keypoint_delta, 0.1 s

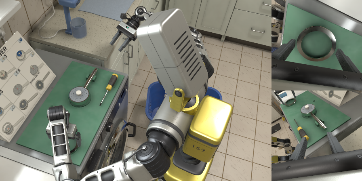R -67 999 1089, -59 54 -60, -71 0 70, 54. L -266 1104 592, 0 100 -1, -98 0 18, 110. Base. Camera 1996, 3 78 62, 100 -3 0

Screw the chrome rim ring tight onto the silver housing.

L501503501498499501498501501 B500500500
